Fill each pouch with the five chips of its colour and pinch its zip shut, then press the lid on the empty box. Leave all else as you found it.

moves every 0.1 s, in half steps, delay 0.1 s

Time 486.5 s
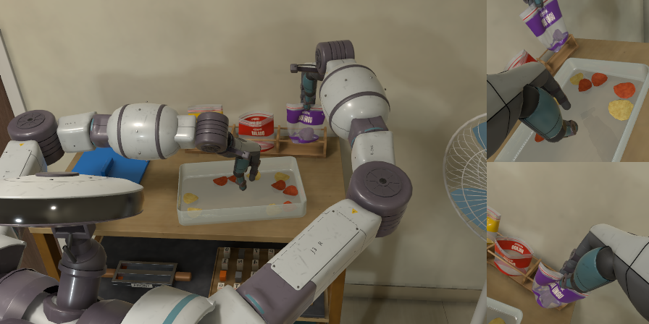C535 R536677580490599513497487599000t522548655i530567656m506561654e553655437 L491716536501600502446502416013t522465653i523418655m509446593e359664519

hold
hold
hold
hold
hold
hold
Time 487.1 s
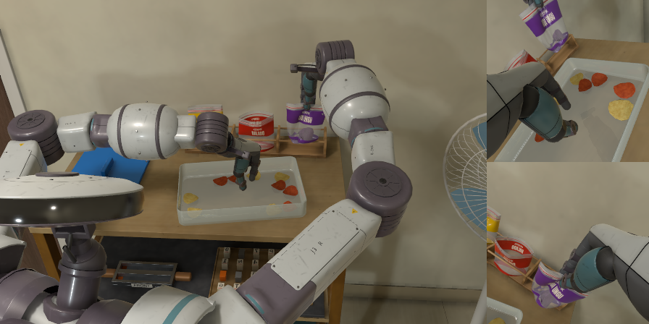C535 R536677580490599513497487599000t522548655i530567656m506561654e553655437 L491716536501600502446502416013t522465653i523418655m509446593e359664519

hold
hold
hold
hold
hold
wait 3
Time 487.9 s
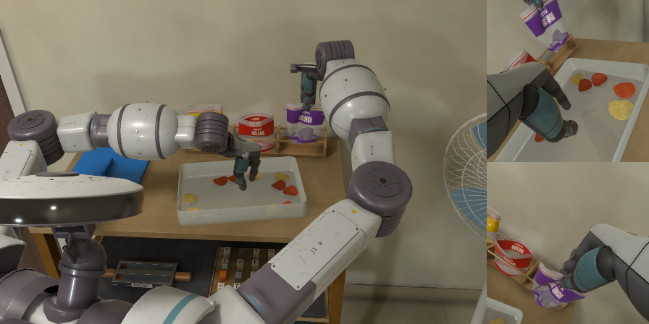C535 R536677580490599513497487599000t522548655i530567656m506561654e553655437 L491716536501600502446502416013t522465653i523418655m509446593e359664519

hold
hold
hold
hold
hold
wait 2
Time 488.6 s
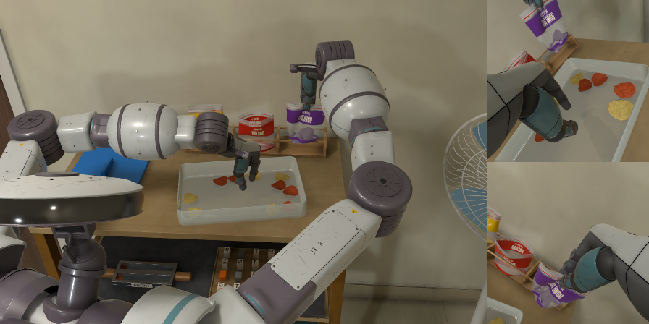C535 R536677580490599513497487599000t522548655i530567656m506561654e553655437 L491716536501600502446502416013t522465653i523418655m509446593e359664519

hold
hold
hold
hold
hold
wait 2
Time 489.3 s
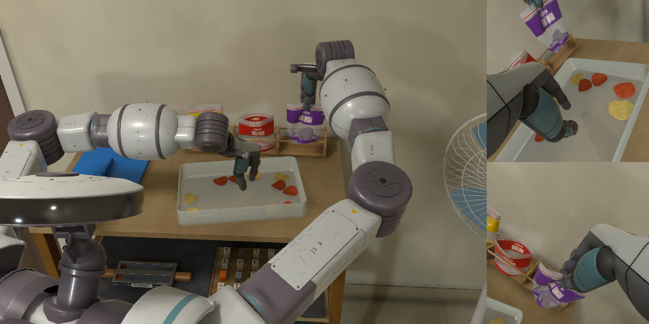C535 R536677580490599513497487599000t522548655i530567656m506561654e553655437 L491716536501600502446502416013t522465653i523418655m509446593e359664519

hold
hold
hold
hold
hold
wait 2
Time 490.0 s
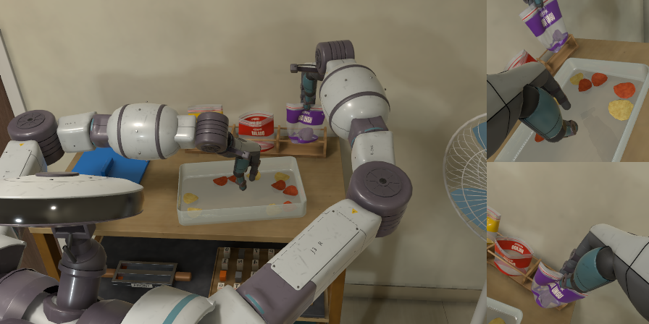C535 R536677580490599513497487599000t522548655i530567656m506561654e553655437 L491716536501600502446502416013t522465653i523418655m509446593e359664519

hold
hold
hold
hold
hold
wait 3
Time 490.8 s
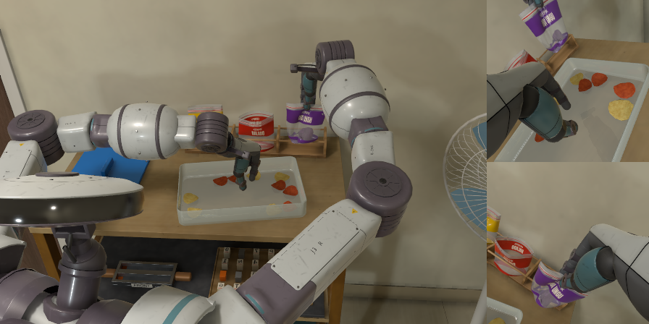C535 R536677580490599513497487599000t522548655i530567656m506561654e553655437 L491716536501600502446502416013t522465653i523418655m509446593e359664519

hold
hold
hold
hold
hold
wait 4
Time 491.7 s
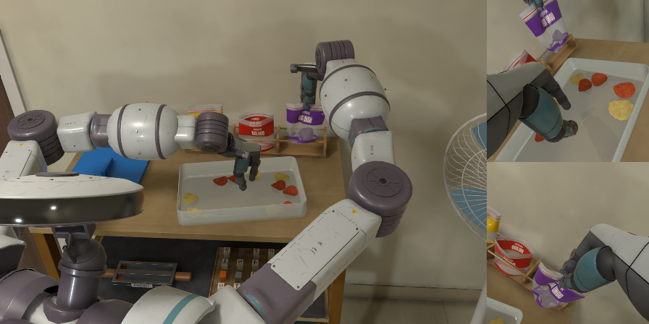C535 R536677580490599513497487599000t522548655i530567656m506561654e553655437 L491716536501600502446502416013t522465653i523418655m509446593e359664519

hold
hold
hold
hold
hold
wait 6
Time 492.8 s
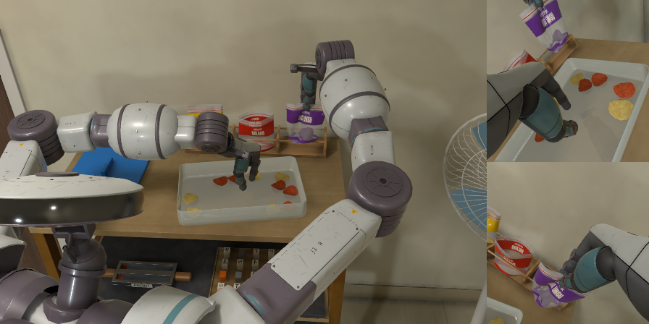C535 R536677580490599513497487599000t522548655i530567656m506561654e553655437 L491716536501600502446502416013t522465653i523418655m509446593e359664519

hold
hold
hold
hold
hold
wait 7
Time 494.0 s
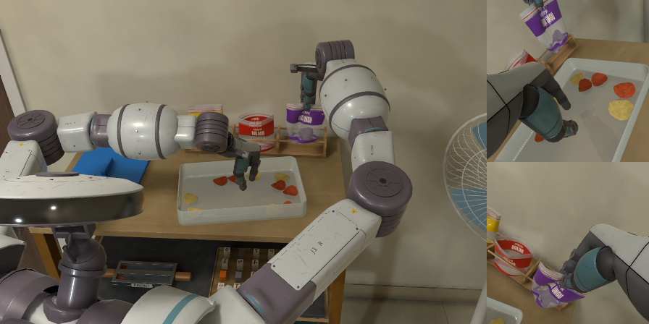C535 R536677580490599513497487599000t522548655i530567656m506561654e553655437 L491716536501600502446502416013t522465653i523418655m509446593e359664519

hold
R498486508507504496500
R495474519514510491500
R493476527514512491500
R496490532510508492500
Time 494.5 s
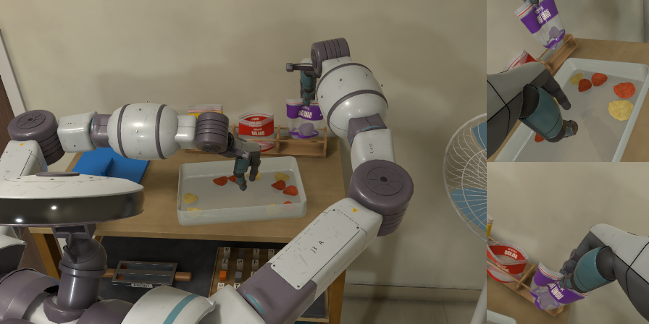C535 R536674583495598519501481598000t522548655i530567656m506561654e553654437 L491716536501600502446502416013t522465653i523418655m509446593e359664519

R499498537508506494500
R501502539505504495500
R501502539505504497500
R501502537505504497500
R500502535505502497500
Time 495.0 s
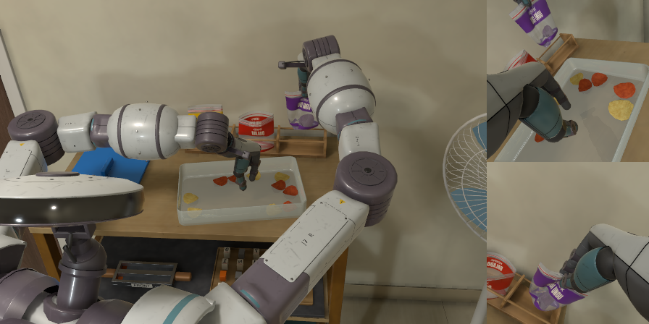C535 R535674593500597525505475597000t522548655i530567656m506562654e548653443 L491716536501600502446502416013t522465653i523418655m509446593e359664519

R500502533505502497500
R501502521
hold
hold
R500500498
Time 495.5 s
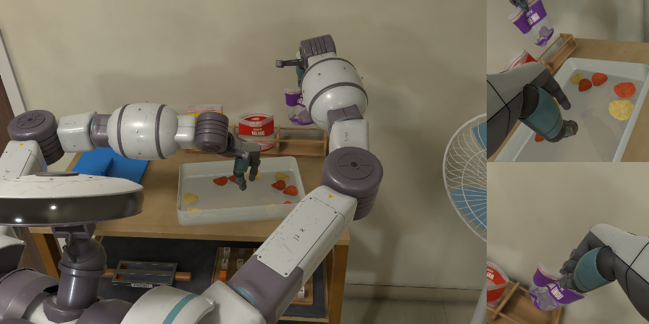C535 R535674599501596527506473596000t522548655i530567656m505562654e542654448 L491716536501600502446502416013t522465653i523418655m509446593e359664519

hold
hold
hold
hold
hold
hold
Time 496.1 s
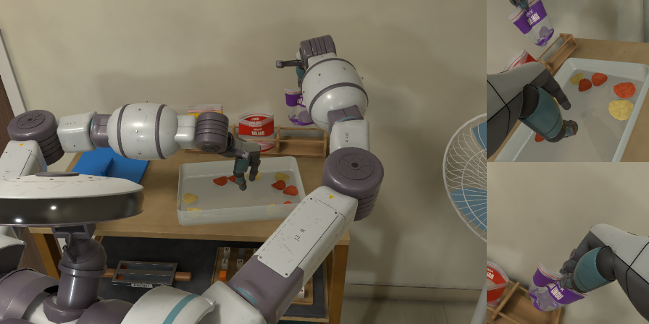C535 R535674599501596527506473596000t522548655i530567656m505562654e542654448 L491716536501600502446502416013t522465653i523418655m509446593e359664519

hold
hold
hold
hold
hold
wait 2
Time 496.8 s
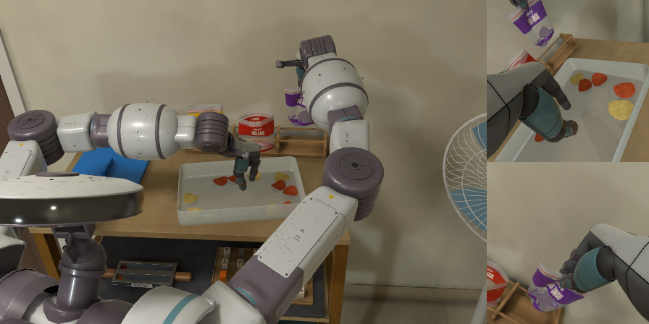C535 R535674599501596527506473596000t522548655i530567656m505562654e542654448 L491716536501600502446502416013t522465653i523418655m509446593e359664519

hold
hold
hold
hold
hold
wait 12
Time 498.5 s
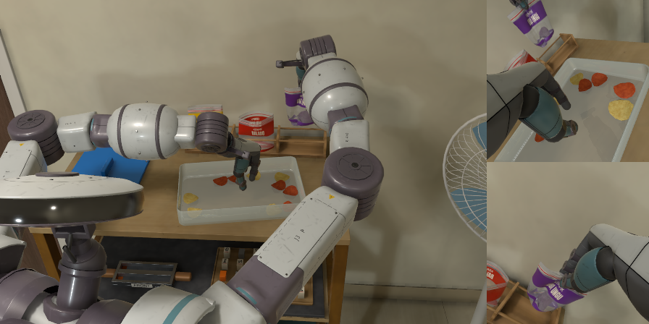C535 R535674599501596527506473596000t522548655i530567656m505562654e542654448 L491716536501600502446502416013t522465653i523418655m509446593e359664519

hold
hold
hold
hold
hold
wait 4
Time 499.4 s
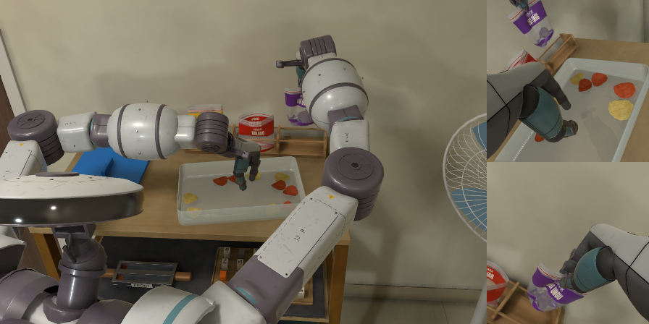C535 R535674599501596527506473596000t522548655i530567656m505562654e542654448 L491716536501600502446502416013t522465653i523418655m509446593e359664519

hold
hold
hold
hold
hold
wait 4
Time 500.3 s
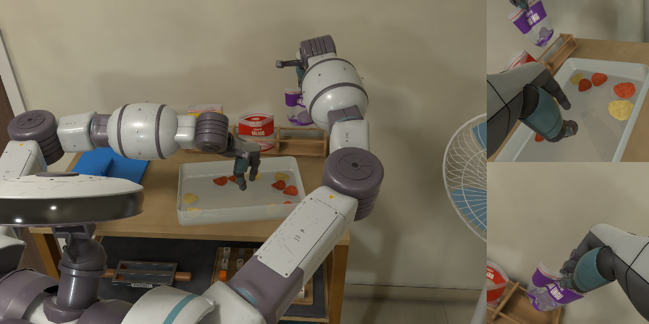C535 R535674599501596527506473596000t522548655i530567656m505562654e542654448 L491716536501600502446502416013t522465653i523418655m509446593e359664519

hold
hold
hold
hold
hold
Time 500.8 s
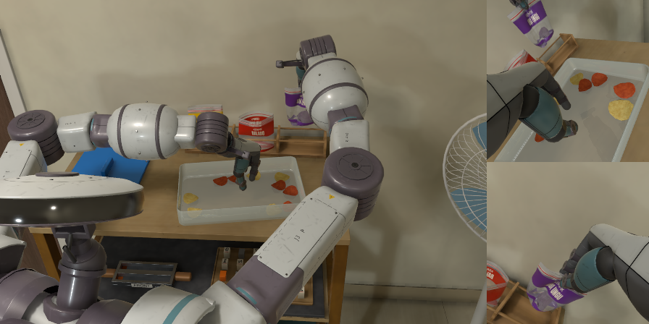C535 R535674599501596527506473596000t522548655i530567656m505562654e542654448 L491716536501600502446502416013t522465653i523418655m509446593e359664519

hold
hold
hold
hold
hold
hold
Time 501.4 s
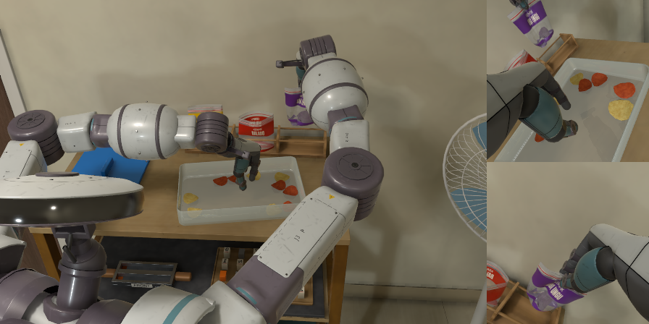C535 R535674599501596527506473596000t522548655i530567656m505562654e542654448 L491716536501600502446502416013t522465653i523418655m509446593e359664519

hold
hold
hold
hold
hold
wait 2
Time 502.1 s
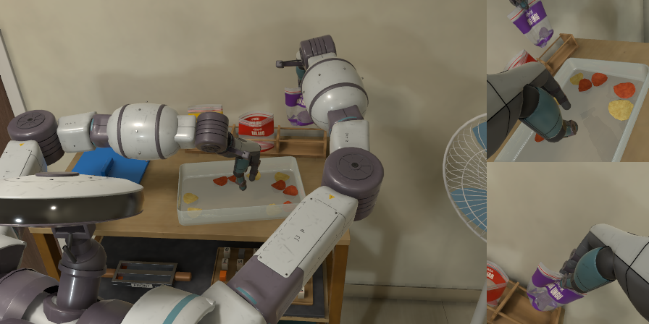C535 R535674599501596527506473596000t522548655i530566656m505562654e542654448 L491716536501600502446502416013t522465653i523418655m509446593e359664519

hold
hold
hold
hold
hold
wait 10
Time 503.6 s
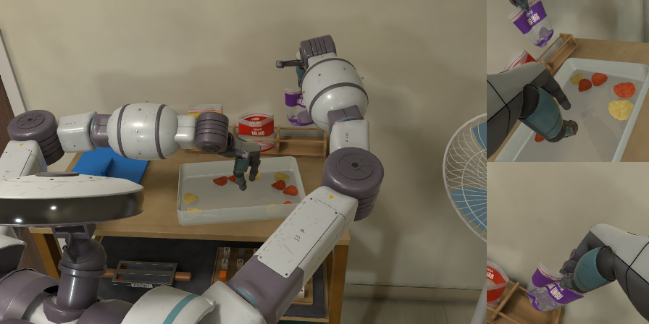C535 R535674599501596527506473596000t521548655i530566656m505562654e542654448 L491716536501600502446502416013t522465653i523418655m509446593e359664519

hold
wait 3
R498512493
R495526486
R498536489
R501538496
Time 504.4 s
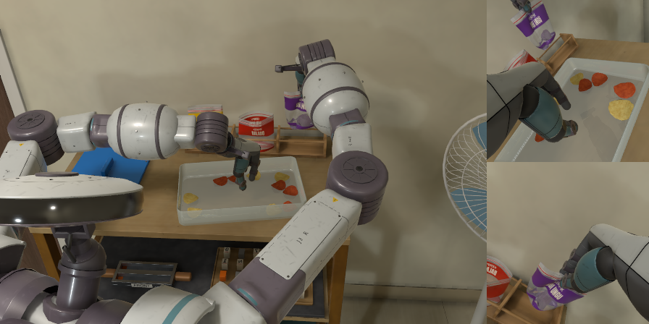C535 R535678597502596527506473596000t521548655i530566656m505562654e545655446 L491716536501600502446502416013t522465653i523418655m509446593e359664519

R500540500500500500500
R500540500
R498540500
R498540500
R500534500
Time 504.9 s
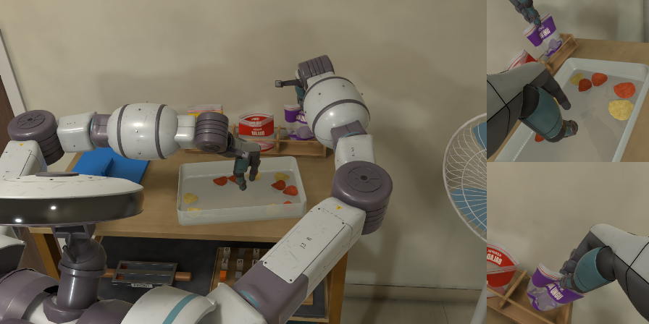C535 R535689597502596527506473596000t521548655i530566656m505562654e547660444 L491716536501600502446502416013t522465653i523418655m509446593e359664519

R502530500
R500526502
R500524502
R500520502
R501518502
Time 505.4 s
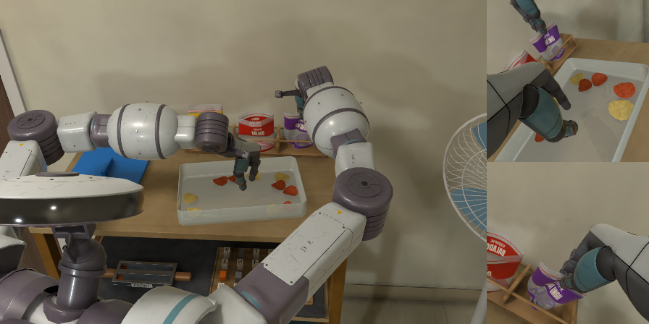C535 R535696597502596527506473596000t521548655i530566656m505562654e548664444 L491716536501600502446502416013t522465653i523418655m509446593e359664519

R500510502
hold
hold
R500502500
hold
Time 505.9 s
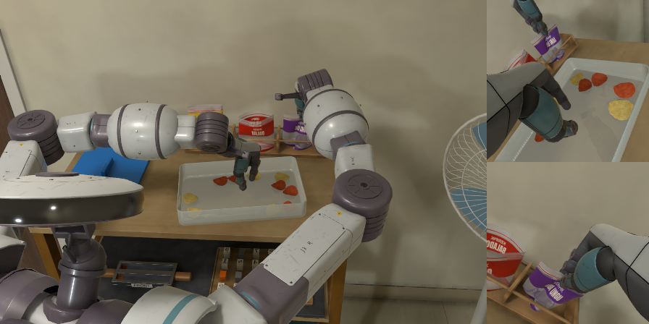C535 R535698598502596527506472596000t521548655i530566656m505562654e547665444 L491716536501600502446502416013t522465653i523418655m509446593e359664519

hold
hold
hold
hold
hold
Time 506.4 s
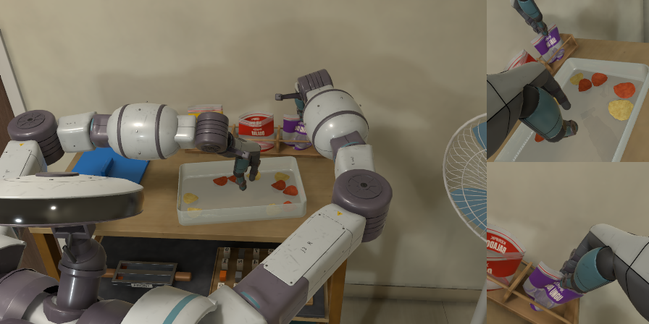C535 R535698598502596527506473596000t521548655i530566656m505562654e547665444 L491716536501600502446502416013t522465653i523418655m509446593e359664519

hold
hold
hold
hold
hold
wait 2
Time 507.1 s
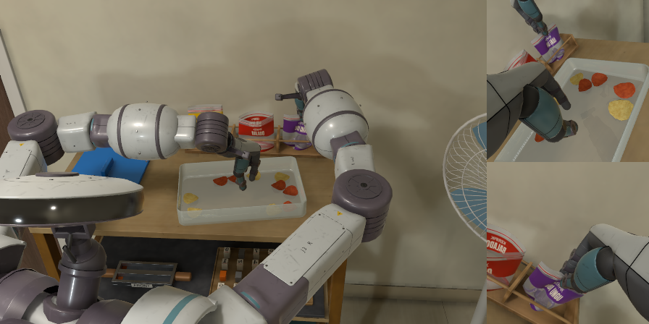C535 R535698598502596527506473596000t521548655i530566656m505562654e547665444 L491716536501600502446502416013t522465653i523418655m509446593e359664519

hold
hold
hold
hold
hold
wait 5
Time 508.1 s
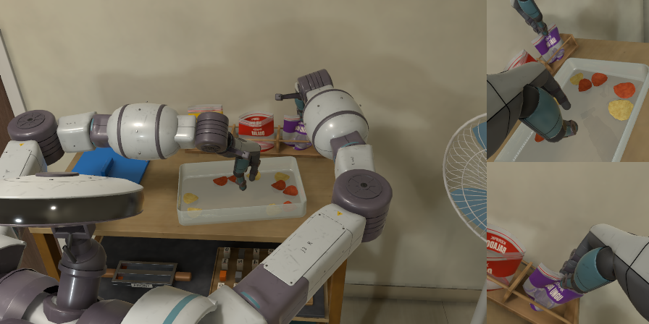C535 R535698598502596527506473596000t521548655i530566656m505562654e547665444 L491716536501600502446502416013t522465653i523418655m509446593e359664519

hold
hold
hold
hold
hold
hold
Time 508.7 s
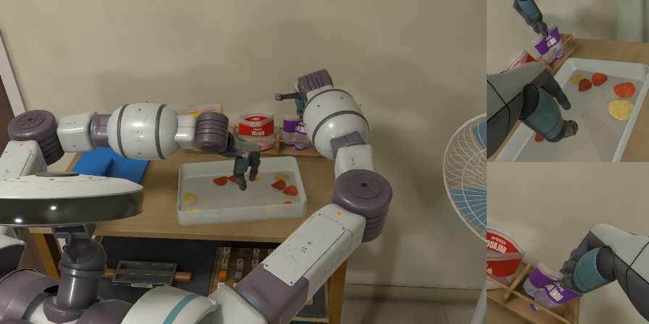C535 R535698598502596527506473596000t521548655i530566656m505562654e547665444 L491716536501600502446502416013t522465653i523418655m509446593e359664519

hold
hold
hold
hold
hold
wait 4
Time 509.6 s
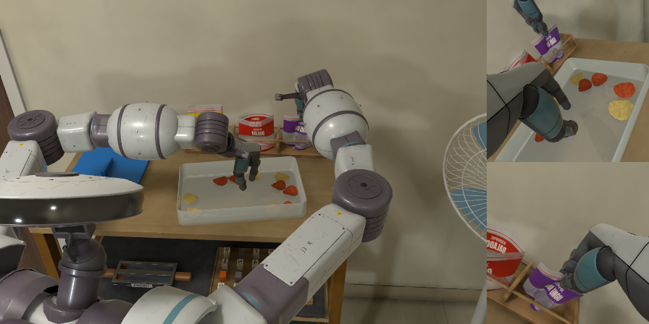C535 R535698598502596527506473596000t521548655i530566656m505562654e547665444 L491716536501600502446502416013t522465653i523418655m509446593e359664519

hold
hold
hold
hold
hold
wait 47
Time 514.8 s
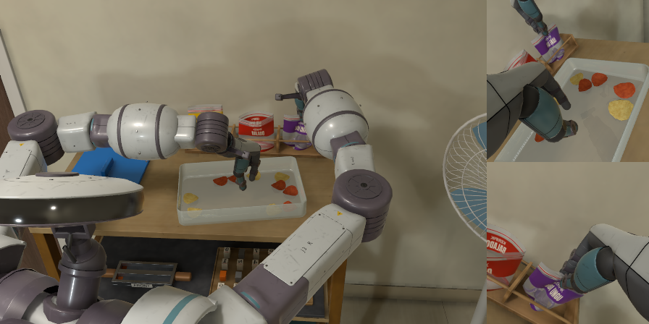C535 R535698598502596527506473596000t521547655i530566656m505562654e547665444 L491716536501600502446502416013t522465653i523418655m509446593e359664519

hold
hold
hold
hold
hold
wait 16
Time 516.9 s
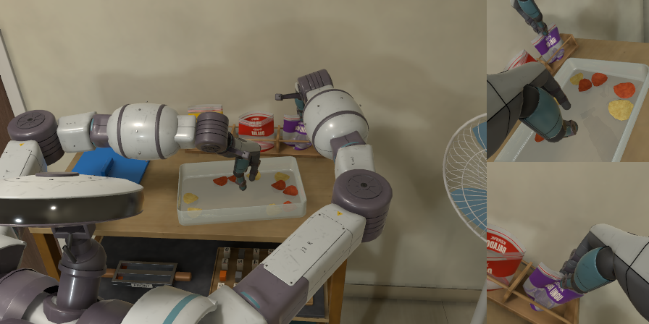C535 R535698598502596527506473596000t521547655i530566656m505562654e547665444 L491716536501600502446502416013t522465653i523418655m509446593e359664519

hold
hold
hold
hold
hold
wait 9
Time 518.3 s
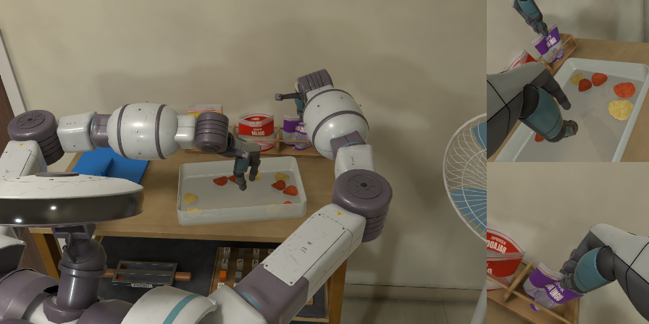C535 R535698598502596527506473596000t521548655i530566656m505562654e547665444 L491716536501600502446502416013t522465653i523418655m509446593e359664519

hold
hold
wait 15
Rt501510497i499495498m500502500
Rt501499498i500505500m500510500
Rt501491499i499505498m500513500
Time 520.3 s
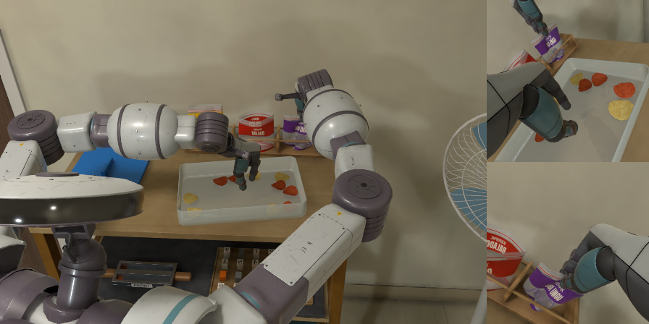C535 R535698598502596527506473596000t520547655i530566656m505564654e547665444 L491716536501600502446502416013t522465653i523418655m509446593e359664519

Rt501490498i500515500m500513500
Ri500512498
Rt500497500
Ri500502500
hold
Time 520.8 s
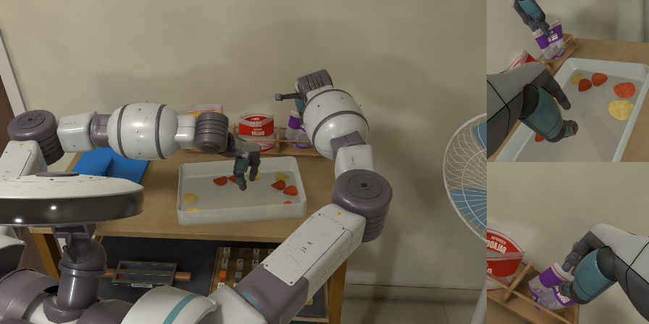C535 R535698598502596527506473596021t521537653i530578654m505578654e547665444 L491716536501600502446502416013t522465653i523418655m509446593e359664519

hold
R498500500
R484500498
R468502496
R460504496
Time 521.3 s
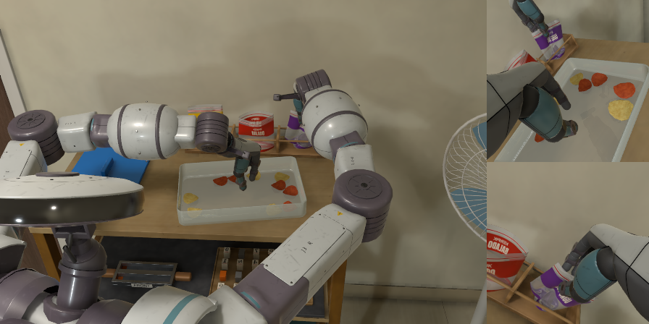C535 R533698597501596527506473596020t521538653i530579655m505579654e548665444 L491716536501600502446502416013t522465653i523418655m509446593e359664519

R464502495
R478502497
R492500498
hold
hold
